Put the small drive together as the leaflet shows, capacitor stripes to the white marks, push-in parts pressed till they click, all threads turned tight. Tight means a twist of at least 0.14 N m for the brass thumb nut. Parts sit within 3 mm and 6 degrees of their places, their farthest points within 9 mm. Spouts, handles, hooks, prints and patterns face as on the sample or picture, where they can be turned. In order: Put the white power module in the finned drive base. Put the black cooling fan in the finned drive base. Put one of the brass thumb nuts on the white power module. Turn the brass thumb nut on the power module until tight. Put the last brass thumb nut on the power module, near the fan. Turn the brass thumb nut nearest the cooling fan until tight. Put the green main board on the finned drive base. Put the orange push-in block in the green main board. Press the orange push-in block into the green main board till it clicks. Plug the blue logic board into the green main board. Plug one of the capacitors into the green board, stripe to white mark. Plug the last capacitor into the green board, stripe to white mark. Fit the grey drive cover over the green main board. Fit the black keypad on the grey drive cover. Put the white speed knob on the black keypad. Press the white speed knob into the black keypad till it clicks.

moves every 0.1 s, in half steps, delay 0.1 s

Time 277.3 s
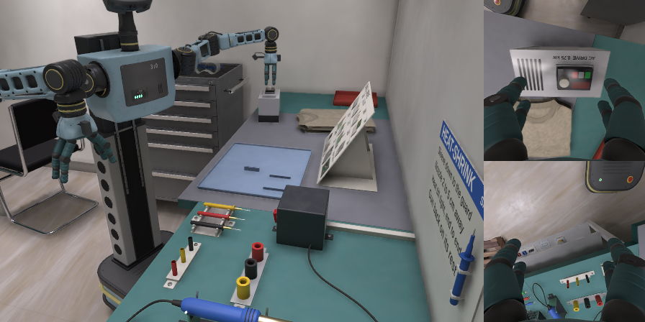C525 R400596455500600500561500580112t519434631i519566631m481566631r481434631e329552482 L534602716500600500512500599110t518565632i519438632m481439632r481562632e459556698

Lt501501499
L498488500r500502500
L498468500
L497446492
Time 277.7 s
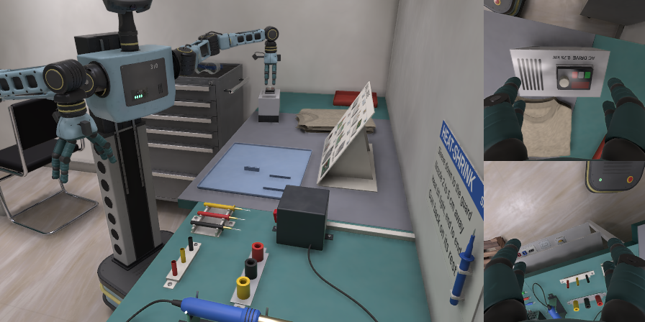C525 R400596455500600500561500580112t519434631i519566631m481566631r481434631e329552482 L534601716500600500511500599112t519566631i519434631m481434631r481566631e460556698

L496434478
L492428453
L488424421e486468498
L484430395e479452497
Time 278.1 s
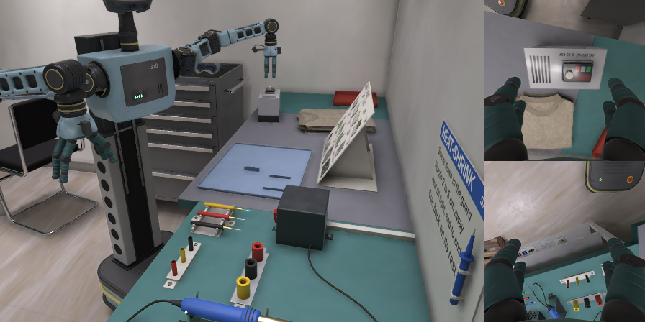C525 R400596455500600500561500580112t519434631i519566631m481566631r481434631e329552482 L533592711501600500511500599112t519566631i519434631m481434631r481566631e460555697

L481440379e477438494
L482460385e480442491
L486484407e485458493
L489502439e493482497
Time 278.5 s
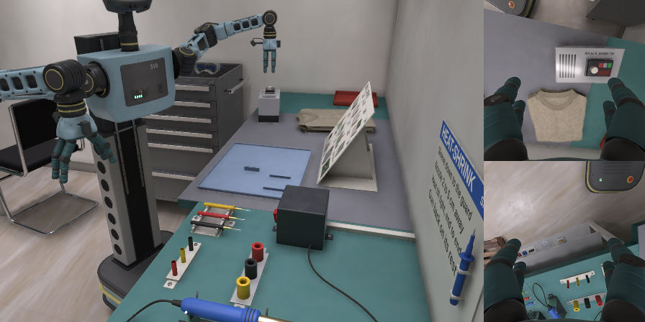C525 R400596455500600500561500580112t519434631i519566631m481566631r481434631e329552482 L530583692501600501511499599112t519566631i519434631m481434631r481566631e456545696

Le496492499
hold
hold
hold
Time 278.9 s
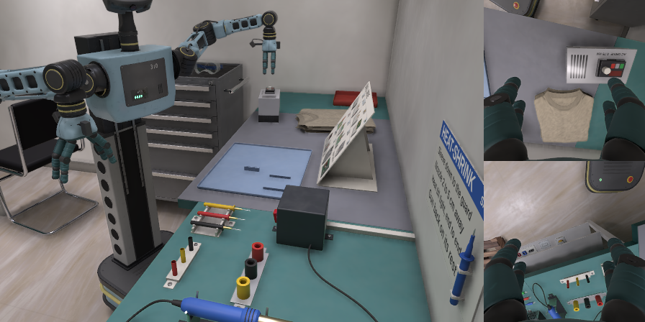C525 R400596455500600500561500580112t519434631i519566631m481566631r481434631e329552482 L530584688500600501512499599112t519566631i519434631m481434631r481566631e455544696

hold
hold
hold
hold
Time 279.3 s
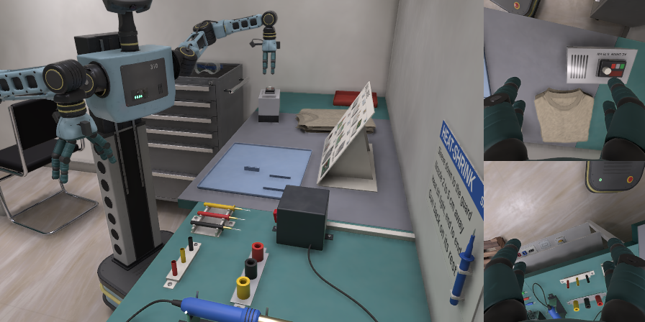C525 R400596455500600500561500580112t519434631i519566631m481566631r481434631e329552482 L530584688500600500512500599112t519566631i519434631m481434631r481566631e455544696

hold
hold
hold
hold
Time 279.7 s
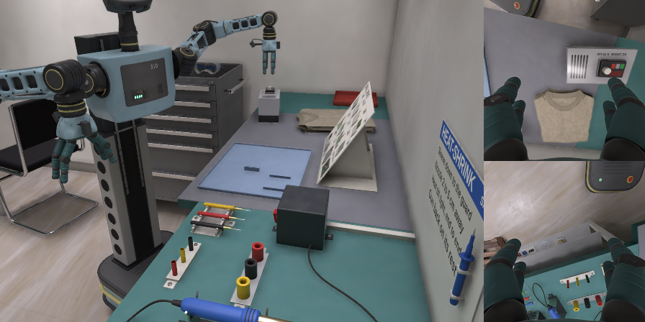C525 R400596455500600500561500580112t519434631i519566631m481566631r481434631e329552482 L530584688500600500512500599112t519566631i519434631m481434631r481566631e455544696

done
